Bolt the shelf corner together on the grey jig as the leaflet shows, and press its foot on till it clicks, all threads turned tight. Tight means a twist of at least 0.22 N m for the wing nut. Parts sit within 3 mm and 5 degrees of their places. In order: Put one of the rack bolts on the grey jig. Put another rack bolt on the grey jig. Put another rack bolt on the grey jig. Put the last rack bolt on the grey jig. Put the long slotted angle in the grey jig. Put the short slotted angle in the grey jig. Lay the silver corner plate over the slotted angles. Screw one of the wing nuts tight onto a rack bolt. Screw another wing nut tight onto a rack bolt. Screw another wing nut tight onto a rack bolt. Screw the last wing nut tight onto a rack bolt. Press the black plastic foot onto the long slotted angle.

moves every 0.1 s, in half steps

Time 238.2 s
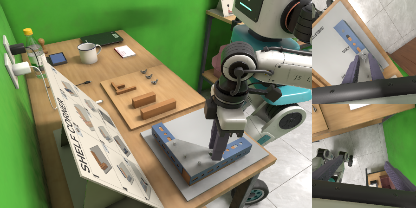C539 R520566556500600500489500599128e572532599 L537619345500600500501500400027e611556332

L500482500500406500500
L500486500500386500500
L500494500500382500500
L500500500500382500500
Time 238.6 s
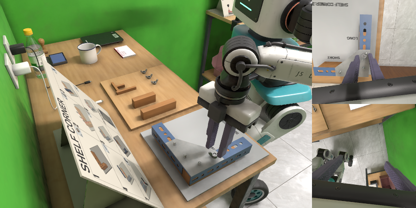C539 R520566556500600500489500599128e572532599 L537616345500600500572500430027e611556332

L500500500500382500500
L500500500500382500500
L500500500500382500500
L500500500500384500500
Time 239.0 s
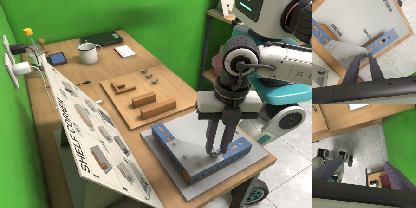C539 R520566556500600500489500599128e572532599 L537616345500600500599500513027e611556332

L500500500500384500500
L500500500500382500500
L500500500502382500500
L500500500502382500500
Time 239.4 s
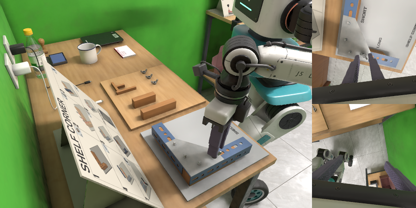C539 R520566556500600500489500599128e572532599 L537616345500600500553500585027e611556332

L500500500500382500500
L500500500500382498500
L500500500500382500500
L500500500500382500500
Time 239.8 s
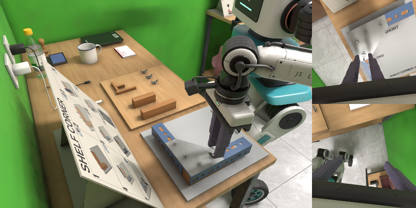C539 R520566556500600500489500599128e572532599 L537616345500600500466500594027e611556332

L500500500500384500500
L500500502502384500500
L500500500502382500500
L500500500500382500500
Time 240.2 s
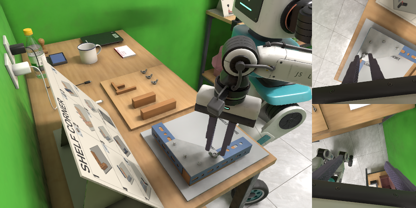C539 R520566556500600500489500599128e572532599 L537616345500600500406500533027e611556332

L500500500500382500500
Re500500498 L500500500500382500500e502492500
L500500500500382500500
L498502500500378500500
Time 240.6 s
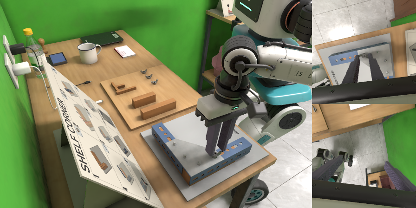C539 R520566556500600500489500599128e572532599 L537616345500600500415500447027e611555332

L500508500500390500500
L500512500500432500500
L502516500500476500473
hold
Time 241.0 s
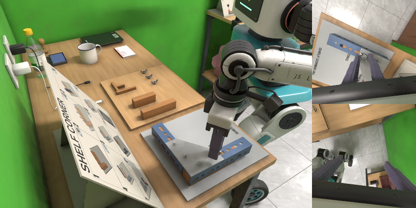C539 R520566556500600500489500599128e572532599 L537618345500600500454500411027e611556332

L500504500
hold
hold
hold
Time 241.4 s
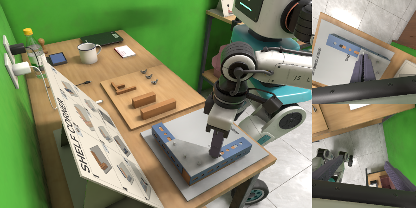C539 R520566556500600500489500599128e572532599 L537619345500600500454500411003e611556332

L500500500500508500500
L500500500500550500500
L500500500500594500500
L500500500500614500500
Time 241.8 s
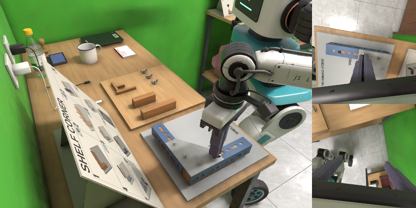C539 R520566556500600500489500599128e572532599 L537619345500600500425500434003e611556332

L500500500500616500500
L500500500500618500500
L500500500500618500500
L498500500500618500500
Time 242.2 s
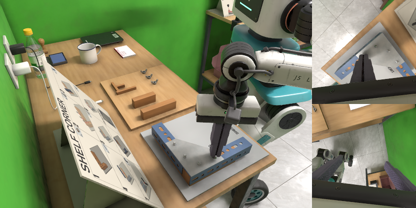C539 R520566556500600500489500599128e572532599 L538619345500600500401500517003e611556332

L498500500500618500500
L498500500500618500500
L498500500500618500500
L498500500500618500500
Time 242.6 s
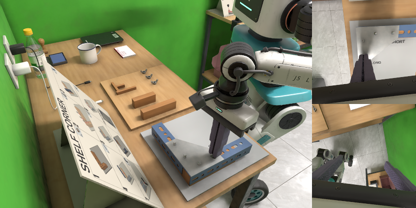C539 R520566556500600500489500599128e572532599 L538619345501600500452500588003e611556332

L498500500500618502500
L498500500500618502500
L498500500500618502500
L498500500500618500500
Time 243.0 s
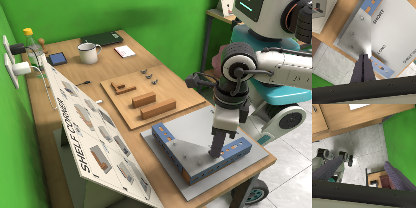C539 R520566556500600500489500599128e572532599 L538619345500600500538500592003e611556332

L498500500500618500500
L498500502500618502500
L498500502500618502500
L498500502500618500500
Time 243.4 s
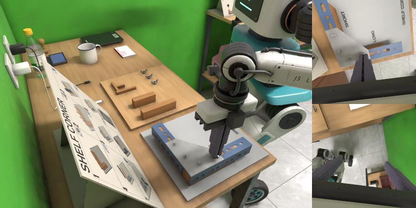C539 R520566556500600500489500599128e572532599 L537619345500600500596500528003e611556332

L498500502500618500500
L500500502502618502500
L500500500502618502500e504494500
L500500502500618500500
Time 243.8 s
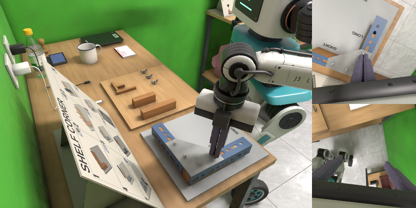C539 R520566556500600500489500599128e572531599 L537619345500600500582500443003e612556332

L500500502500618500500
L500500500500618500500
L500500500502610500500
L500500500500568500500
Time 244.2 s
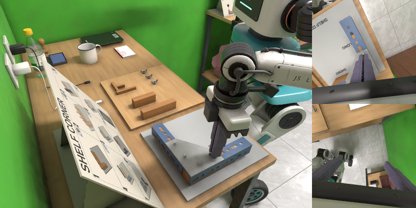C539 R520566556500600500489500599128e572531599 L537619345500600500509500400003e611556332

L500500500500524500500
hold
hold
L500500500500500500524
hold
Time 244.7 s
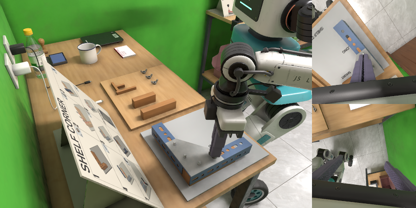C539 R520566556500600500489500599128e572531599 L537619345500600500498500400003e611556332

hold
hold
hold
hold
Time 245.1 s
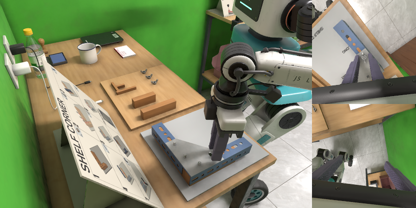C539 R520566556500600500489500599128e572531599 L537619345500600500498500400027e611556332

L500498500500492500500
L500490500500450500500
L500480500500406500500
L500486500500386500500
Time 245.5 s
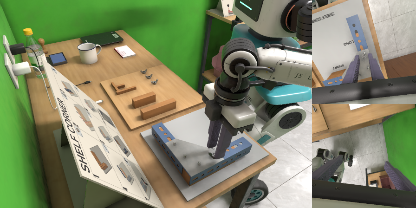C539 R520566556500600500489500599128e572531599 L537616345500600500544500410027e611556332

L500494500500382500500
L500500500500382500500
L500500500500382500500
L500500500500382500500
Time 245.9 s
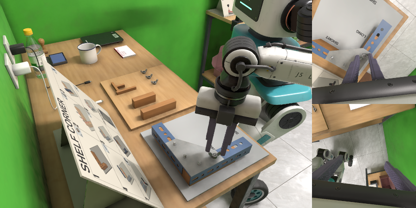C539 R520566556500600500489500599128e572531599 L537616345500600500598500479027e611556332

L500500500500382500500
L500500500500382500500
L500500500500382500500
L500500500500384500500
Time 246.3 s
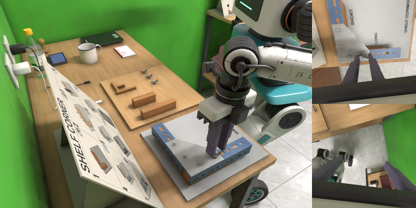C539 R520566556500600500489500599128e572531599 L537616345500600500577500563027e611556332

L500500500500384500500
L500500500502382500500
L500500500502382500500
L500500500500382500500
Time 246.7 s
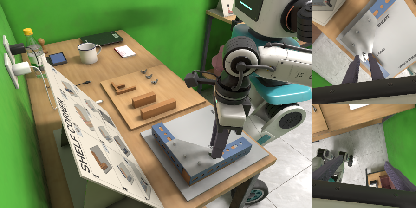C539 R520566556500600500489500599128e572531599 L537616345500600500499500600027e612556332

L500500502500382498500
L500500502502382500500
L500500500500382500500
L500500500500382500500
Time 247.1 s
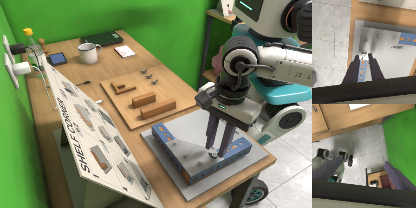C539 R520566556500600500489500599128e572531599 L537616345500600500421500562027e611557332

L500502500500384500500
L500500500500384500500
L500500500500382500500
L500500500500382500500
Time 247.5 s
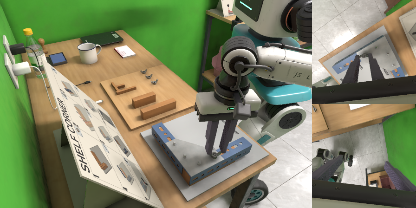C539 R520566556500600500489500599128e572531599 L537616345500600500403500478027e611557332

L500500500500382500500
L500502500500382500500
L500506500500390502500
L500512500500432502500
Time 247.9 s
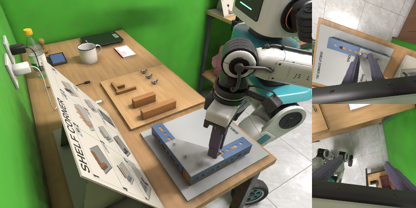C539 R520566556500600500489500599128e572531599 L537617345500600500450500413027e611557332

L500516500500476500473
L500512500
hold
hold
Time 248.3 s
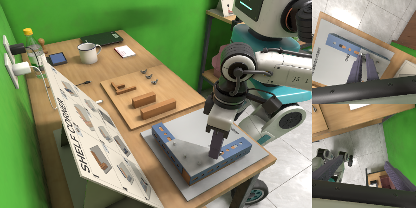C539 R520566556500600500489500599128e572531599 L537619345500600500454500411004e611557332

hold
hold
L500500500500510500500
L500500500500550500500
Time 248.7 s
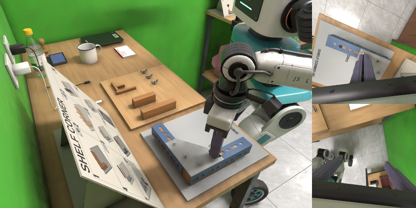C539 R520566556500600500489500599128e572531599 L537619345500600500447500415003e611557332

L500500500500594500500e502494498
L500500500500614500500
L500500500500616500500
L500500500500618500500
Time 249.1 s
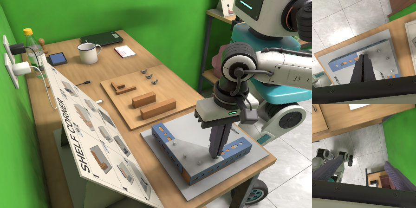C539 R520566556500600500489500599128e572531599 L538619345500600500401500483003e612556332

L500500498500618500500
L498500498500618500500
L498500500500618500500
L498500500498618500500
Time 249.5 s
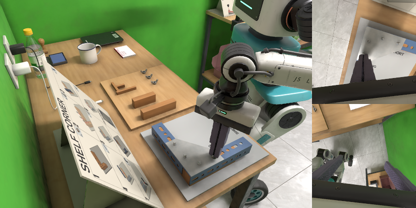C539 R520566556500600500489500599128e572531599 L538619345500600500426500567003e611557332

L498500500500618500500
L498500500500618500500
L498500500500618502500
L498500500500618502500
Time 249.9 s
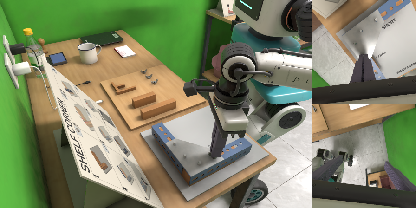C539 R520566556500600500489500599128e572531599 L538619345500600500506500600003e611557332

L498500500500618502500
L498500500500618500500
L498500502500618500500
L498500502500618502500
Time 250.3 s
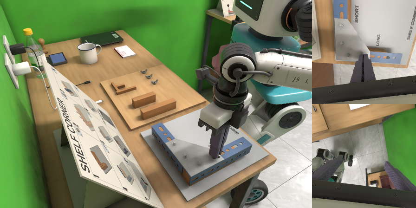C539 R520566556500600500489500599128e572531599 L538619345501600500581500558003e611557332

L498500502500618502500
L498500502500618500500
L498500502502618500500
L498500502502618500500
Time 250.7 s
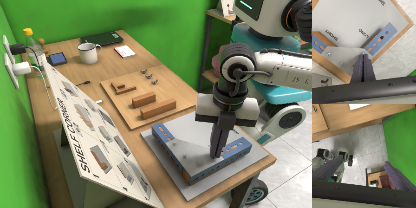C539 R520566556500600500489500599128e572531599 L537619345501600500596499473003e611557332

L500500502502618502500
L500500502500618502500
L500500502500618500500
L500500502500618500500e500500498
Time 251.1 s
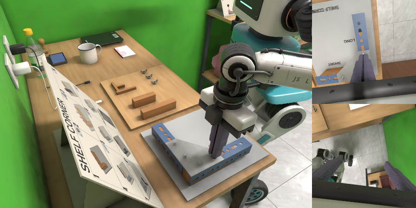C539 R520566556500600500489500599128e572531599 L537619345500600500539500408003e611557332

L500500502502610500500
L500500500502568500500
L500500500500524500500
hold
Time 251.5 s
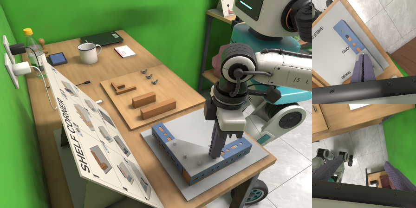C539 R520566556500600500489500599128e572531599 L537619345500600500498500400003e611557332

hold
L500500500500500500524
hold
hold
hold
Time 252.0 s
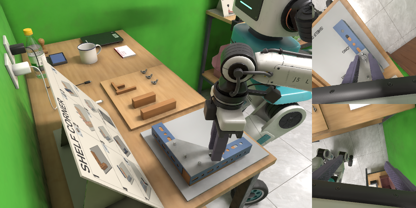C539 R520566556500600500489500599128e572531599 L537620345500600500498500400027e611557332

hold
hold
L500494500500474500500
L500482500500428500500
L500480500500396500500
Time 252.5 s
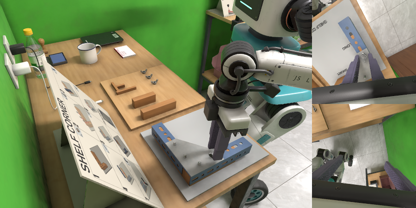C539 R520566556500600500489500599128e572531599 L537618345500600500523500403027e611557332

L500490500500386500500
L500498500500384500500
L500502500500384500500
L500502500500386500500
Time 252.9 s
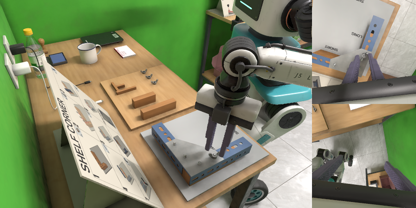C539 R520566556500600500489500599128e572531599 L537616345500600500590500456027e611557332

L500500500500386500500
L500500500500386500500
L500500500500384500500
L500500500500384500500
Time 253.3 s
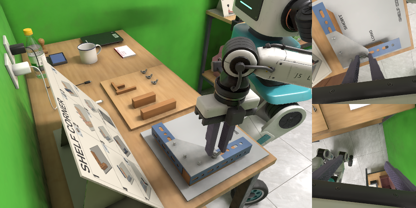C539 R520566556500600500489500599128e572531599 L537617345500600500592500540027e611557332

L500500500500386500500
L500502500502386500500
L502504500502386500500
L502508500500410500500
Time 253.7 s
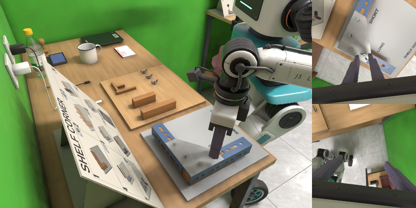C539 R520566556500600500489500599128e572531599 L537617345500600500528500596027e611557332

L500514500500458500500
L500514500500490500473
L500508500
hold
